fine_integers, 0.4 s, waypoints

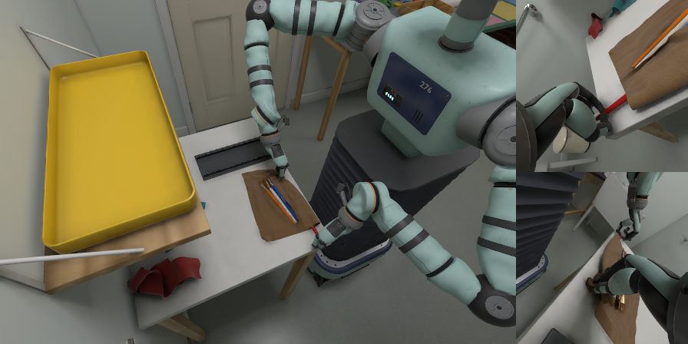R 386 -98 13, 0 0 -100, 0 100 0, 0, tips 11 38 105, 19 44 106, 4 48 105. L 379 165 -1, 0 0 -100, -98 -21 0, 0, tips 14 -32 90, 16 -44 91, 5 -38 53. Base. Camera 676 337 709, -26 -53 -80, -91 40 3
38646,-9813,1325,-22,31413,54,0,1142,3787,10487,1917,4446,10625,370,4761,10463,37941,16531,-85,24449,-19674,14,0,1430,-3169,8974,1592,-4439,9112,541,-3770,5314,0,0,0

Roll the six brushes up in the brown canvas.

38676,-9929,1285,-15,31419,27,80,1777,7289,8437,1395,1660,9041,420,3670,9895,37930,16689,-54,24400,-19741,56,0,1701,-4750,8181,2032,-2780,7647,539,-3726,5340,-14,0,0
